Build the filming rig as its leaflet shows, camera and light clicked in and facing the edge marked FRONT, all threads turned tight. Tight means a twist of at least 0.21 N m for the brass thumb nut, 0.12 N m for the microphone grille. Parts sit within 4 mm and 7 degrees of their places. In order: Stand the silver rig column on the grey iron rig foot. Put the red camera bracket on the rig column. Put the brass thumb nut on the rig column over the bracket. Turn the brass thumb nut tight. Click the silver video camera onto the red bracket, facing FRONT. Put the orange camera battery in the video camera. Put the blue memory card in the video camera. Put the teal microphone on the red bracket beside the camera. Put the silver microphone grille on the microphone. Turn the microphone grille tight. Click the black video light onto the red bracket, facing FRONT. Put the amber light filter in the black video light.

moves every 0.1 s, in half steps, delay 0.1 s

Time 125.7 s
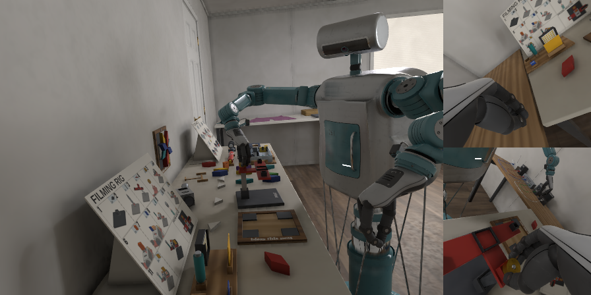C511 R515574533498600501520501402023t515528624i525564625m506566625e542511614 L569577378500600500597500525000t514456624i524449625m506447625e662506387

R500500500497572500500e520456516 Le500500500
R499502499497564500500t505528490m500487495
R500502500499564499500e507490507
R500500500499564499500e502526513
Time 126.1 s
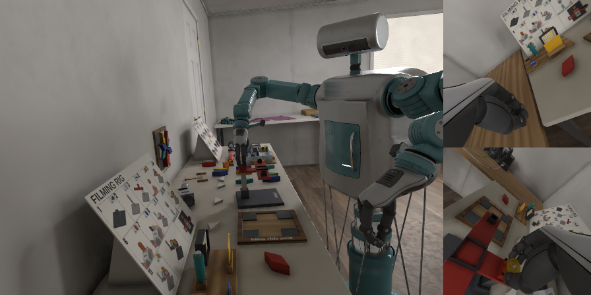C511 R515574532497600500467500406023t515528624i525564625m506566625e547502618 L569577378500600500597500525000t514456624i524449625m506447625e662506387

R497502500497566500500e499542510 Le500502500
R497502500497572500500e490550496
R497500500497590500500e477544478
R497500500497596500500
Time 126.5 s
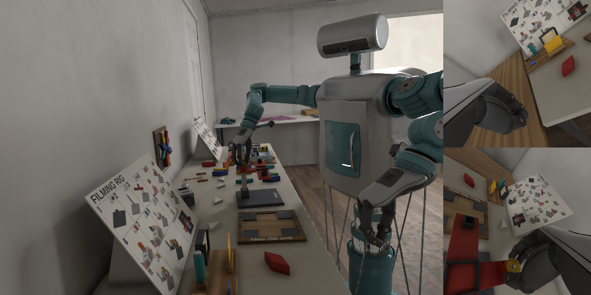C511 R515574532499600500425499434023t515528624i525564625m507566625e547509620 L569576378500600499597500525000t514456624i524449625m506447625e662506387

R497500500499584501500
R499500499499570501500
R500500500499564501500
R499500501499552501500e476498452
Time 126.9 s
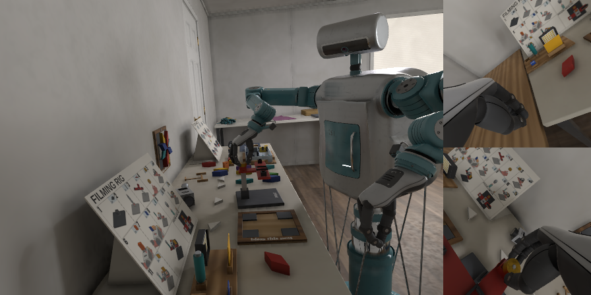C511 R515574532498600500401498487023t513528624i525564625m507567625e540513610 L569576378500600499597500525000t514456624i524449625m506447625e662506387

R499500501500530500500t509528490i496486495
hold
hold
hold
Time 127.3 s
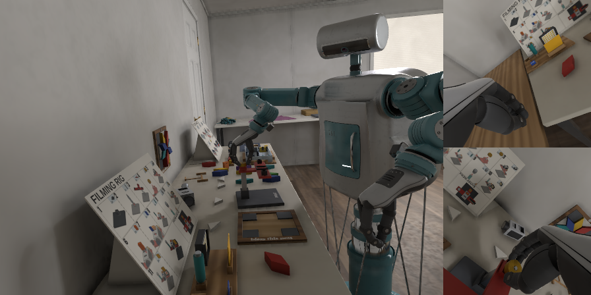C511 R515574532498600500400498505022t515528624i524562625m507567625e536513603 L569577377500600500597500525000t514456624i524449625m506447625e662506387

R499500504500516500500
R499500504500530500500
R499500504500522500500
hold
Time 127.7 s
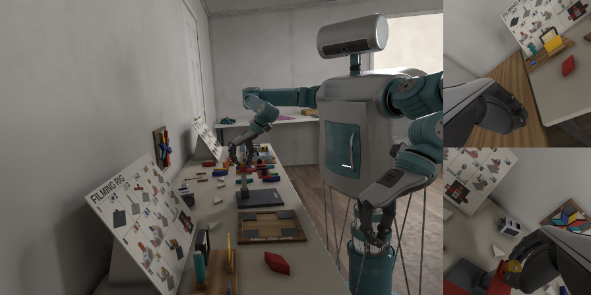C511 R515574532497600500401497515022t515528624i524562625m507568625e535513600 L569577377500600500597500525000t514456624i524449625m506447625e662506387

Ri498489497m499485494
hold
R499500504501502499500t506521493i498492497m499488495
R500502503t502507499i499497499m499496499
R500502500t500499500i500501500m500501500
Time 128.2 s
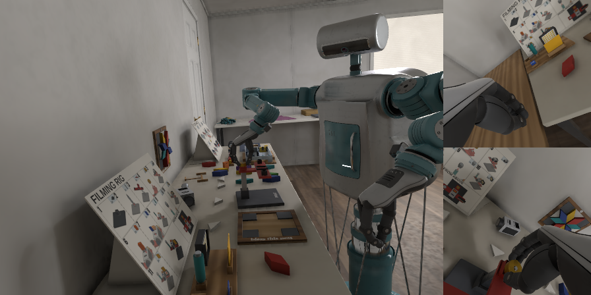C511 R515574532497600500402498518022t515528624i524562625m507567625e535513599 L569577377500600500597500525000t514456624i524449625m506447625e662506387

Rt500499500i500501500m500501500
Rt501499500i500502500m500502500
R501490501t501499500i500503500m500502500
R501478501t501495500i500507500m500505500
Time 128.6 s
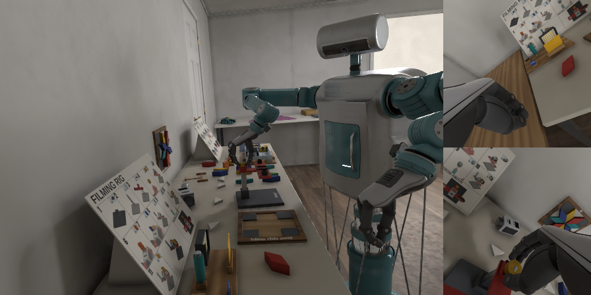C511 R515574532498600500402498519027t514525624i524564625m507569626e535513599 L569577378500600500597500525000t514456624i524449625m506447625e662506387

R500470500t500489500i500512500m500509500
R500472500t500491500m499506500
R500482500t500496500
hold
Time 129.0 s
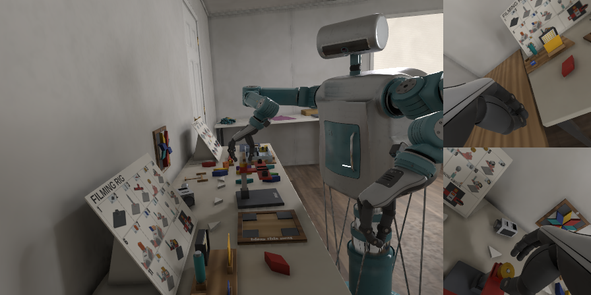C511 R515569532498600500402498519045t515516624i524575625m507577626e535511600 L569577378500600500597500525000t514456624i524449625m506447625e662506387

hold
hold
R492480500500498500500t500496500i500505500m500505500e504482504
R477462501500492500500t500490500i500511500m500510500
R445466500499484499500t500485500i500515500m500515500
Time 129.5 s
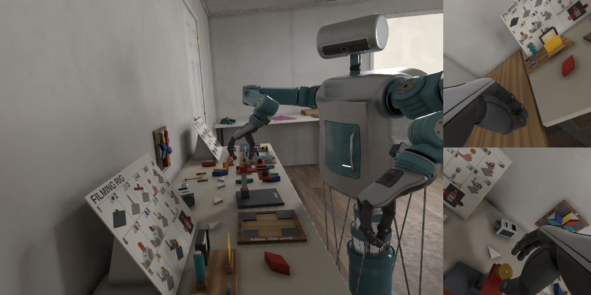C511 R515567532498600500402498518048t515516624i524578625m506578626e535509600 L569576378500600499597500525000t514456624i524449625m506447625e662506387

R412484502499478499500
R394494504500474500500
R391500504500472500500e503504508
R391502501500472500500
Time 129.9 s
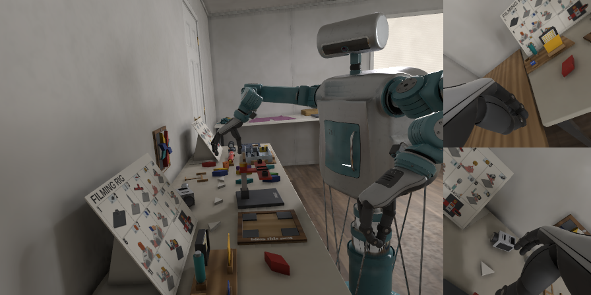C511 R501562532499600500400499506076t515502625i524592625m506592626e537508604 L569577378500600500597500525000t514456624i524449625m506447625e662506387

R391508501500474500500
R395524502499474501500
R401544502499474501500
R412562502500476500500
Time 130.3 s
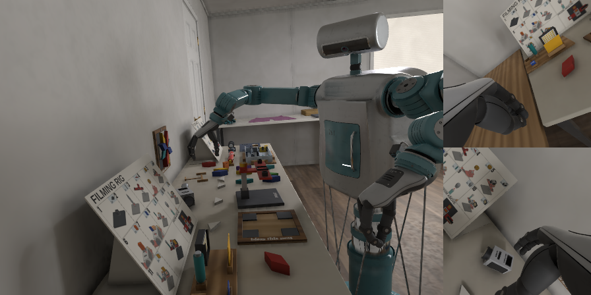C511 R478563533500600500401500486078t515500624i524593625m506593626e536511601 L569576378500600499597500525000t514456624i524449625m506447625e662506387

R422576500500480500500e485542458
R432584499500482503500e485544452
R442586500500484503500
R463576501499490501500
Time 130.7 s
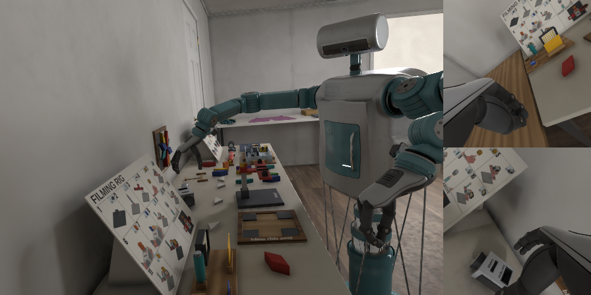C511 R458579533500600500405500469078t515500624i524593625m506593626e532519592 L569577378500600499597500525000t514456624i524449625m506447625e662506387

R483562498500494500500
R494536497
hold
R500502500
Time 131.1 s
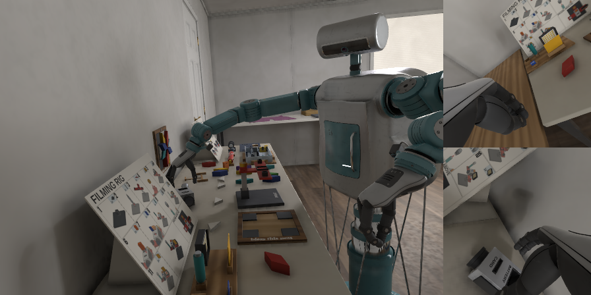C511 R453591533501600500407501463078t515500624i524593625m506593626e532527586 L569576378500600499597500525000t514456624i524449625m506447625e662506387

hold
R500504500
R500516500
R501532499
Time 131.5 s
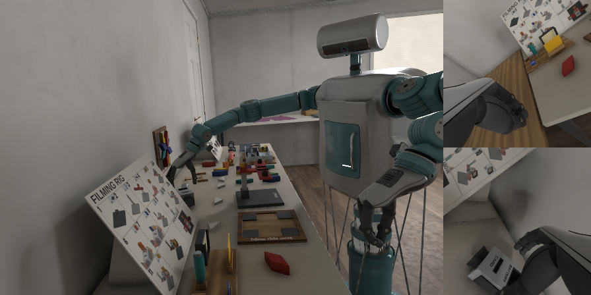C511 R453592533500600500407500463078t515500624i524593625m506593626e532528586 L569576378500600499597500525000t514456624i524449625m506447625e662506387

R501540499
R499540499
R499534499
R500528500
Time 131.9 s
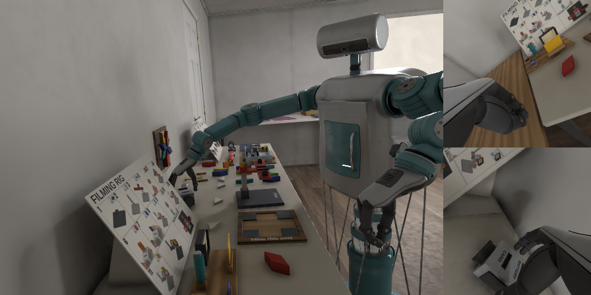C511 R453600533500600500407500463078t515500624i524593625m506593626e532532584 L569577378500600500597500525000t514456624i524449625m506447625e662506387

R500516500
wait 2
Rt500503500i500497500m500498500
Rt500505500i500494500m500495500
hold
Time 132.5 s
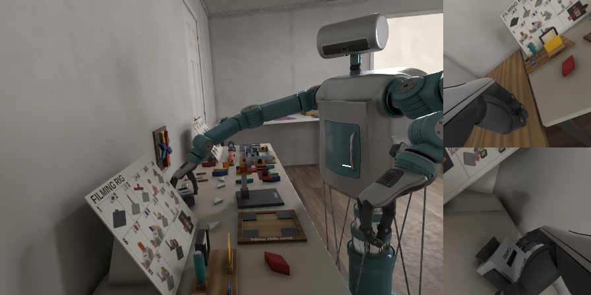C511 R453603533500600500407500463077t515501624i524592625m506593626e532534582 L569576378500600500597500525000t514456624i524449625m506447625e662506387

Rt500505500i500494500m500495500
Rt500504500i500494500m500495500
Rt500504500i500495500m500495500
Rt500504500i500495500m500495500
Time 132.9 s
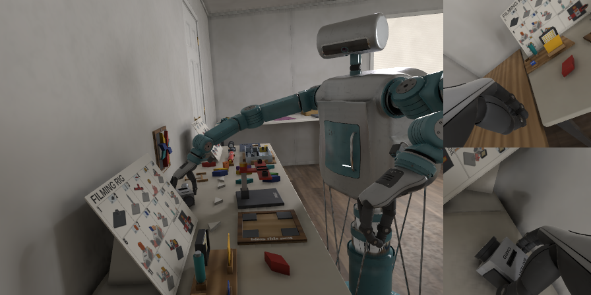C511 R453603533500600500407500463066t515506624i524585625m506587626e532534582 L569577378500600499597500525000t514456624i524449625m506447625e662506387

Rt500504500i500495500m500495500
Rt500499500i500495500m500495500
Rt500499500i500501500m500494500
Rt501507500i499497500m500497499
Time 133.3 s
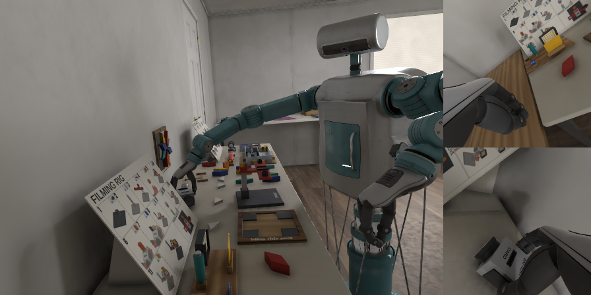C511 R453603533500600500407500463057t515509624i524580625m506581626e532534582 L569577378500600500597500525000t514456624i524449625m506447625e662506387

Rt501523498i499491499m500493498
Rt502535494i499484498m500487496
Rt503537492i499483497m500484495
R500498500t503537491i498480496m499482495
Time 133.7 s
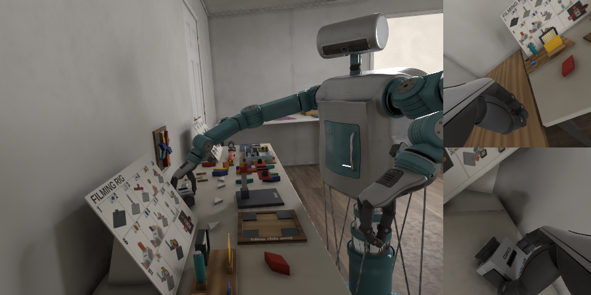C511 R453603533500600500407500463054t515511625i524579625m506580625e532534582 L569576378500600499597500525000t514456624i524449625m506447625e662506387

R500490500
R501478501
R506452500499496501500e496468521
R513432498499490501500
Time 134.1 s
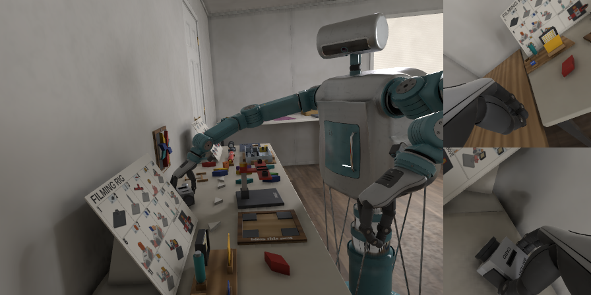C511 R453601533500600500407500463053t515512625i523579625m506579625e532533583 L569577378500600500597500525000t514456624i524449625m506447625e662506387

R528412499500484500500
R544406500500480500500
R550400500500478500500
R554400499500478500500e514450549
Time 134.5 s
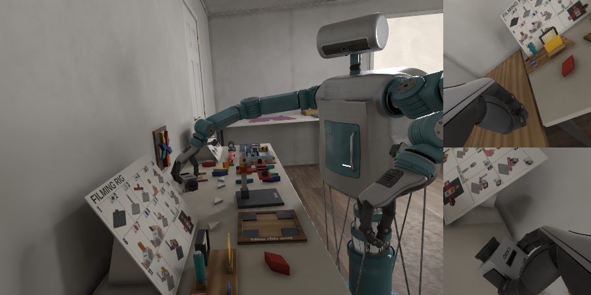C511 R459584533499600500411499454053t515512625i523579625m506579625e533523593 L569577378500600500597500525000t514456624i524449625m506447625e662506387

R558402497500476500500e517450546
R562406499501474499500e518456542
R571416501501470499500e519464541
R578424500500468500500
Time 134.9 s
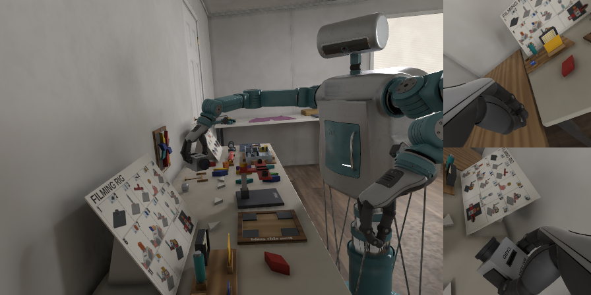C511 R471564533499600500421499439053t515512625i523579625m506579625e537514604 L569577378500600500597500525000t514456624i524449625m506447625e662506387

R589440499500466500500
R596456498501462499500
R599476498501460499500
R599492498499460499500
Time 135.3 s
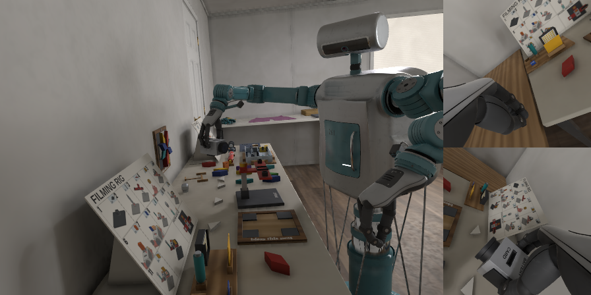C511 R489551533498600501439499421053t515512625i523579625m506579625e542509613 L569577378500600500597500525000t514456624i524449625m506447625e662506387

R600504499499462499500
R600510499500462500500e523502531
R599516498501460499500
R599520498501460499500
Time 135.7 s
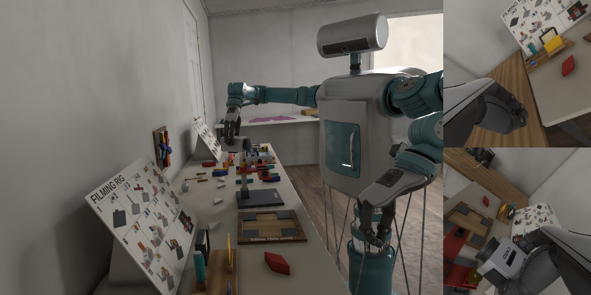C511 R510552532497600500463499407053t515512625i523579625m506579625e548511621 L569577378500600500597500525000t514456624i524449625m506447625e662506387

R596528498499462499500
R589536499499464499500
R562544499500474500500
R532546498501484499500
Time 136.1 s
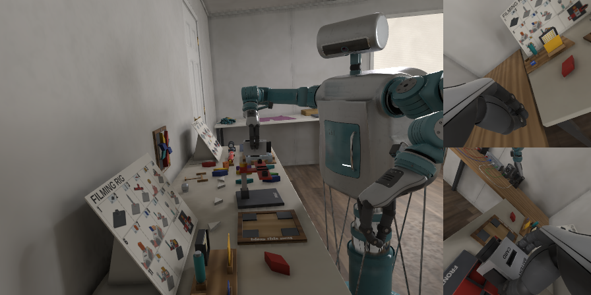C511 R531558532497600499490499400053t515512625i523579625m506579625e551514626 L569576378500600500597500525000t514456624i524449625m506447625e662506387

R511530500
hold
hold
hold
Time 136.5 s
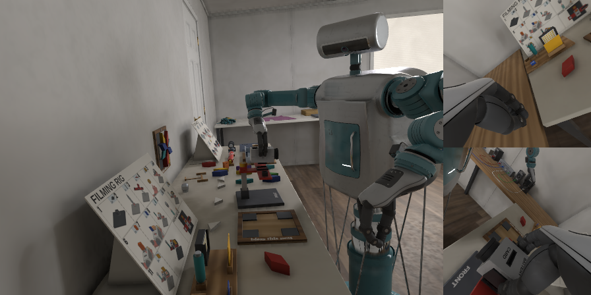C511 R535564532498600500498500400053t515512625i523579625m506579625e551516626 L569576378500600499597500525000t514456624i524449625m506447625e662506387

R497506500501500496500
R496512499501500493500
R496516499
R499516499501500499500
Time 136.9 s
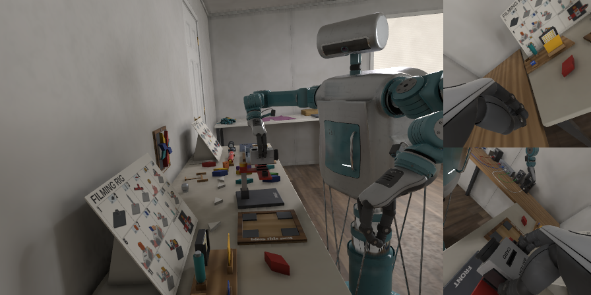C511 R534566532501600500497500400053t515512625i523579625m506579625e551517625 L569577378500600499597500525000t514456624i524449625m506447625e662506387

R500516500t502536491m500482495
R500514500e499498499
R500516500
R500518500
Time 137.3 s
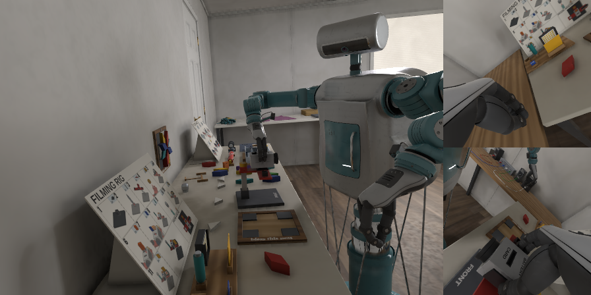C511 R534570532501600501497501400053t515512625i523579625m506579625e550518625 L569577378500600500597500525000t514456624i524449625m506447625e662506387

R500520500
R499526501
R499532501
R497534503
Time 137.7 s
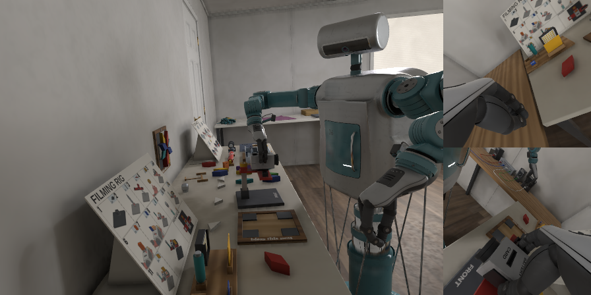C511 R535571531500600500497500400053t515511624i524578625m506579625e550518625 L570576378500600499597501525000t514456624i524449625m506447625e662506387

R496534504
hold
R497522506
R497512506
R496506504
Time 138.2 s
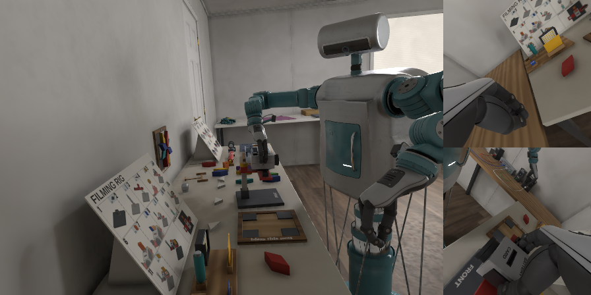C511 R535571531500600500498500400053t515510624i524577625m506578624e550519625 L570577378500600500597500525000t514456624i524449625m506447625e662506387

R497498506
R499494504
R500490503
hold
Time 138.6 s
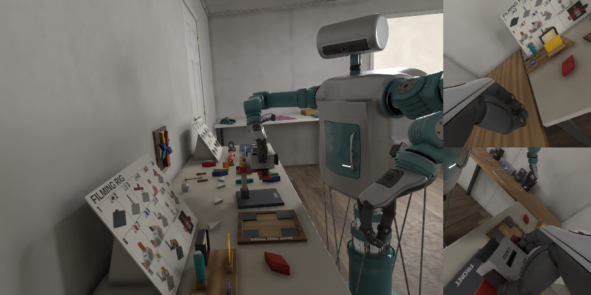C511 R534571532501600501498501400053t514510624i524578625m506578625e550519625 L569577378500600500597500525000t514456624i524449625m506447625e662506387

Rt505538491m500482495
hold
hold
R500496500t502520498i499491499m500491498
R500500500t499500500i500499500m499500500
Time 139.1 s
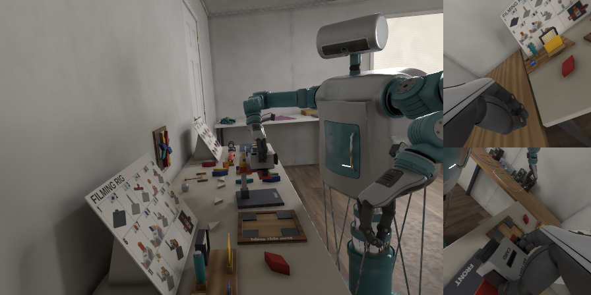C511 R534570532501600500497500400053t514511624i524578625m507579625e550518625 L569576378500600499597500525000t514456624i524449625m506447625e662506387

Rt499499500i500501500m500501500
R500496500t499499500i500502500m500502500
R499478499t500499500i500502500m500502500
R499460499t500498500i500502500m500502500
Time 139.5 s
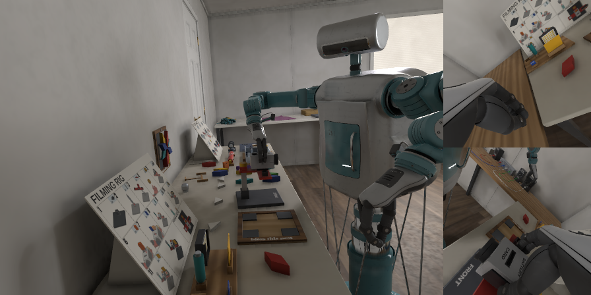C511 R534570532501600501497501400058t514508624i524580625m506581625e550518625 L569576378500600499597500525000t514456624i524449625m506447625e662506387

R500452500t501494499i500508500m500508500
R500456500t501493499i500509500m500509500
R500474500t501496500i500507500
R500490500
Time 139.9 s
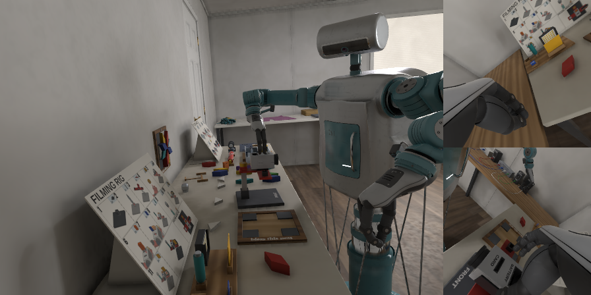C511 R534560532501600501497501400072t514502624i524589625m506589625e550515625 L569576378500600499597500525000t514456624i524449625m506447625e662506387

Rt501501500
Rt500501500
R497498503t500504500i500497500m500497500
R488486510500508500500t500509500i500491500m500491500e507490507
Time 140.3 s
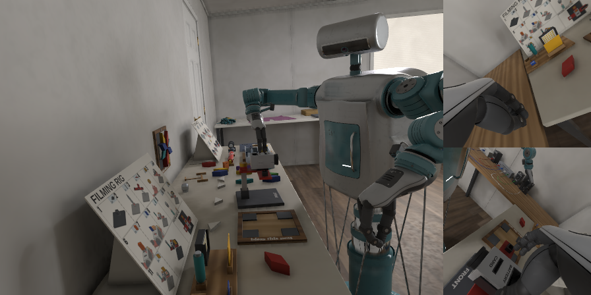C511 R534560532501600501497501400073t515502624i524590625m506590625e550515625 L569577378500600500597500525000t514456624i524449625m506447625e662506387

R476468522500518500500t500514500i500487500m500488500e516482515
R467448535500528500500t500513500i500488500m500488500
R459434543500534500500t500502500i500500501m500497500
R453430546500536500500t501508500i500496500m500497500
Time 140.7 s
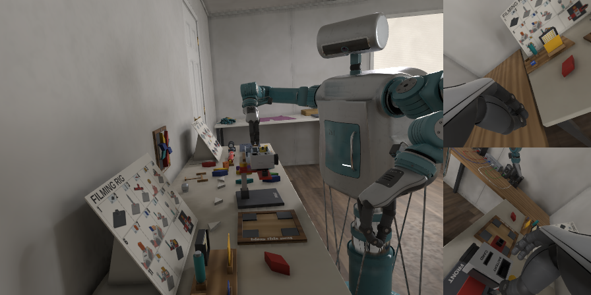C511 R528551537501600501482501402046t515516624i524577625m506577625e553512628 L569576378500600499597500525000t514456624i524449625m506447625e662506387

R450426549500538500500t500499500i500497500
R450426549500540500500t500503500i500494499m500495500
R452426548500538500500t500505499i500496499m500497499
R452428548501538501500t501520496i499491498m500492498
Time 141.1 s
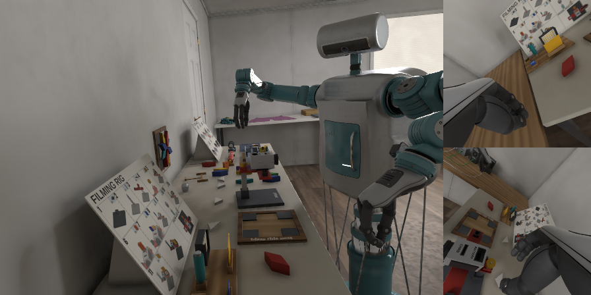C511 R518536548501600500455500411042t515518624i524574625m506574625e558508631 L569577378500600500597500525000t514456624i524449625m506447625e662506387

R454430545501536501500t500502500i500500501m500499500
R461442538500530503500t500507499i500496500m500495500e506478500
R471458528501522501500t499492502i501504501m500503502
R485478516501512501500m500502501
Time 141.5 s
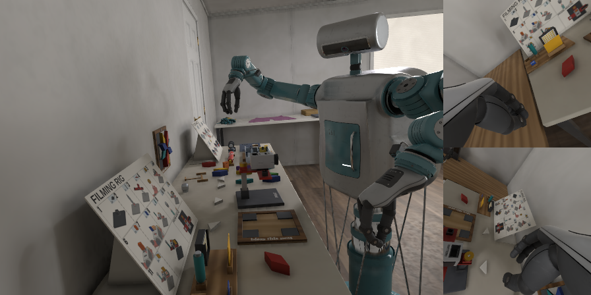C511 R509522557500600499435500424027t516528623i524569625m506570624e559504631 L569576378500600499597500525000t514456624i524449625m506447625e662506387

R496492504500504500500
R500500500i500501500m500501500
hold
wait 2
B500500496
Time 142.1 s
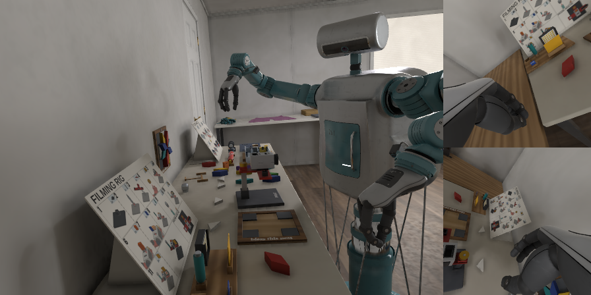C511 R508520558501600500432500426036t515521624i524572625m506573625e559503631 L569577378500600500597500525000t514456624i524449625m506447625e662506387

B500500483
B501499466
B501499451
B501499441
